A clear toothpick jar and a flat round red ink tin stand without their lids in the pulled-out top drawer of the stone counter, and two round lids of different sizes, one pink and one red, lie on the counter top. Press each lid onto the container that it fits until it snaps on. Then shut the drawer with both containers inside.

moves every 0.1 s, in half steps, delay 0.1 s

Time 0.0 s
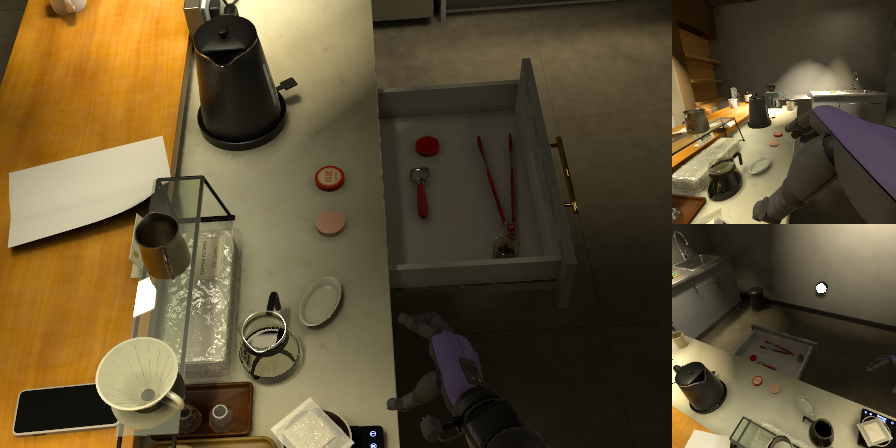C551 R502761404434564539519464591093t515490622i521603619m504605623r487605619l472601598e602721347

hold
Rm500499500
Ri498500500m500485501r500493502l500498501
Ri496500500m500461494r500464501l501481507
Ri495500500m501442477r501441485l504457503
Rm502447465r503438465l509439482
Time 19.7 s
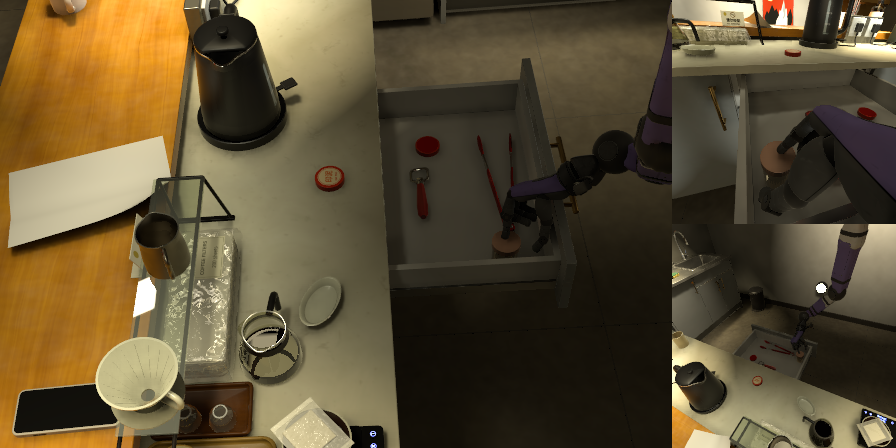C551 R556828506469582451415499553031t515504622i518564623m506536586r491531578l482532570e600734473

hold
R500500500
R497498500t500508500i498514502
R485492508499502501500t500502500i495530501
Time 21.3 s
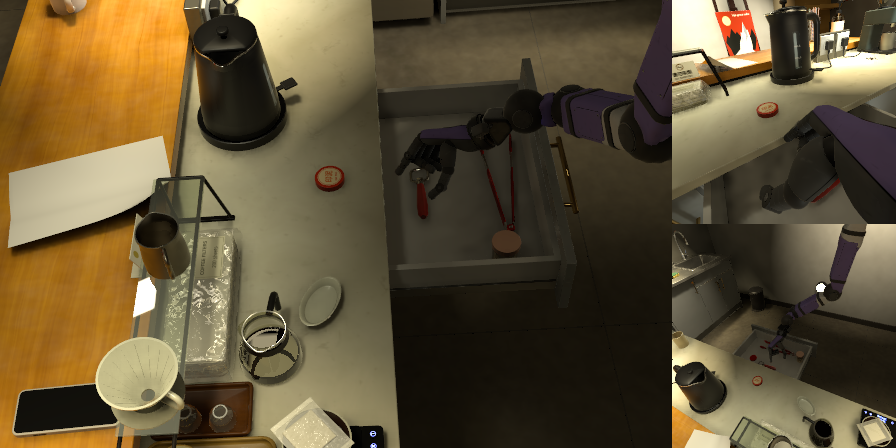C551 R511808526449571452431500573041t515506622i515589622m506536586r491531578l482532570e595733479

R397478544500516500500
R403482541503514497500
R414484535504510496500
R436488525503506497500
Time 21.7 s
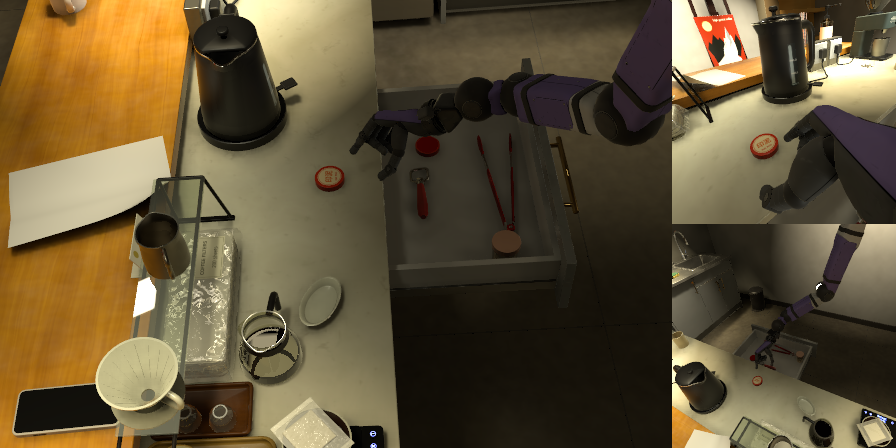C551 R490803535444571457439500580041t515506622i515589622m506536586r491531578l482532570e587732487

R456492519503504497500
R479498508
hold
hold
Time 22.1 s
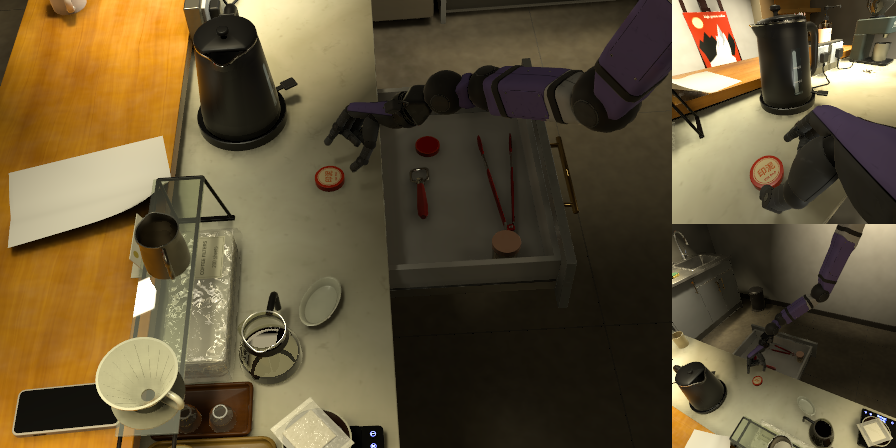C551 R479802539445573460442500581041t515506622i515589622m506536586r491531578l482532570e580729491

hold
hold
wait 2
Re505514494
Re508522491
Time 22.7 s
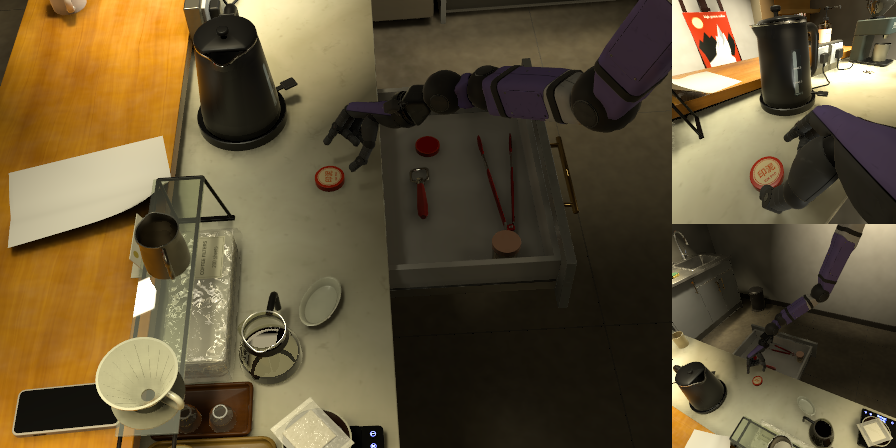C551 R479802539445573460442500581041t515506622i515589622m506536586r491531578l482532570e580730491

R500498500e509528490
Re508526491
Re509530490
Re509534490
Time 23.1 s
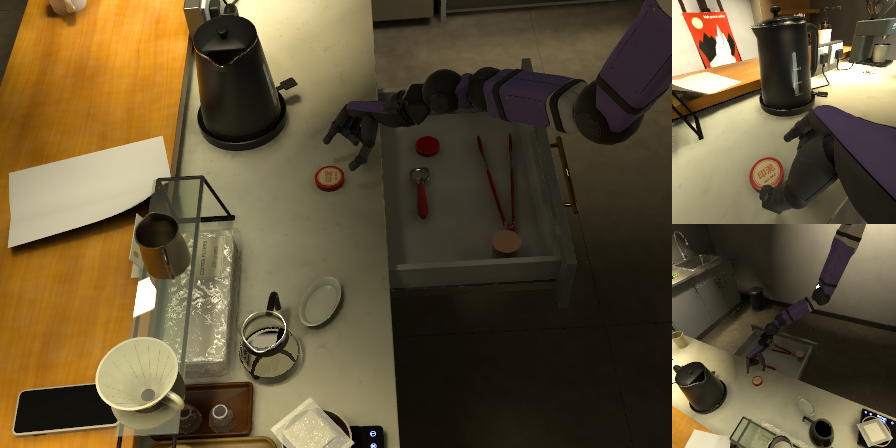C551 R479802539445573460442500581041t515506622i515589622m506536586r491531578l482532570e582735489

Re509538490
Re509540490
Re509544490
Re510544493
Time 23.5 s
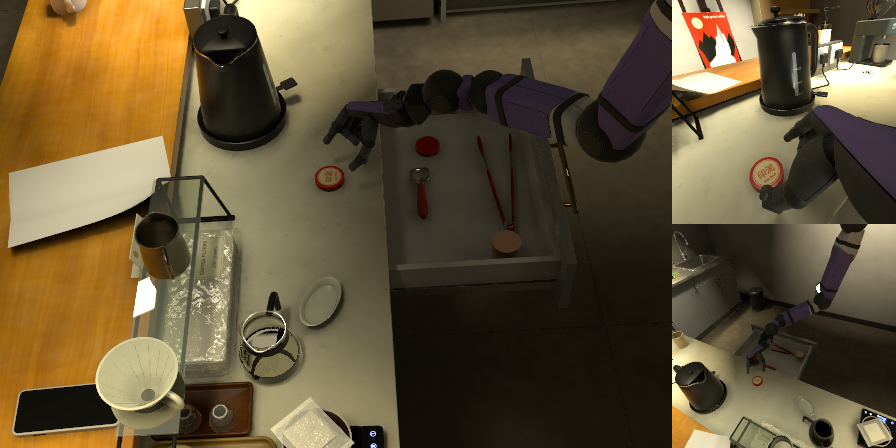C551 R479802539445574461442500581041t515506622i515589622m506536586r491531578l482532570e583742487

Re508544494
R500498500e507544493
Re505546494
Re504546496
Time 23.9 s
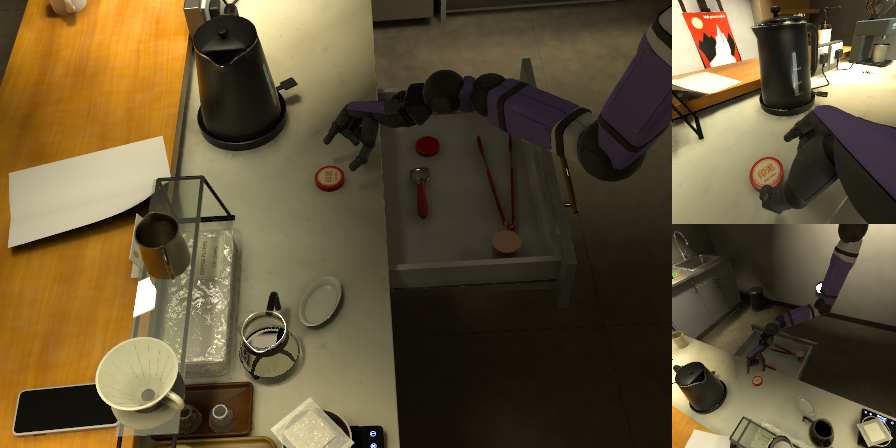C551 R479802539445573461442500581041t515506622i515589622m506536586r491531578l482532570e585751486

Re503546497
Re501546499
Re500546500
R500500500e501546501
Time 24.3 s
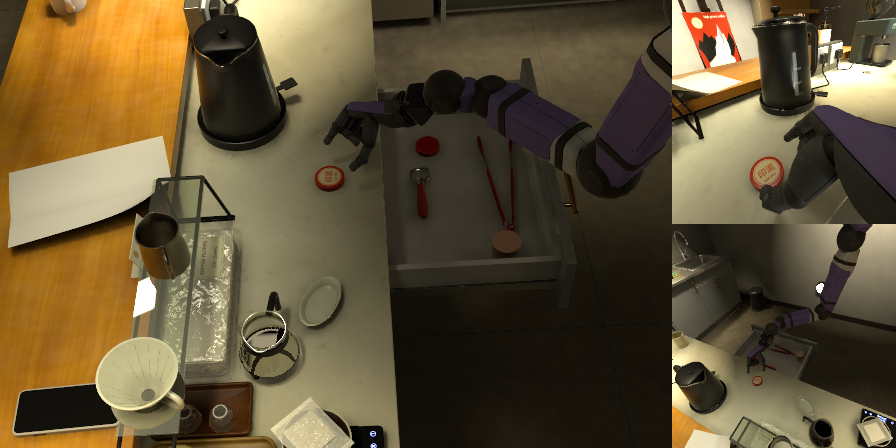C551 R479802539445574461442500581041t515506622i515589622m506536586r491531578l482532570e585761486

Re499552504
Re499550504
Re497526503
R500500500e499532504
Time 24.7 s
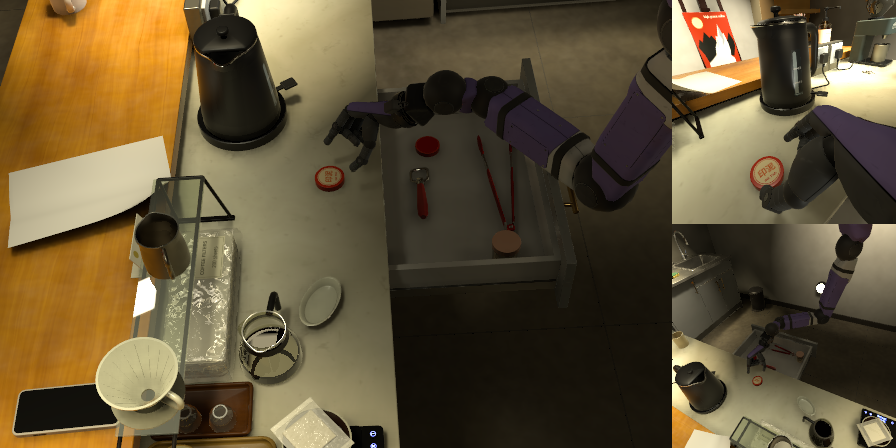C551 R479801539445573461442500581041t515506622i515589622m506536586r491531578l482532570e585769486

R501504499500500500500e497544506
Re496542507
Re495536509
Re495530509
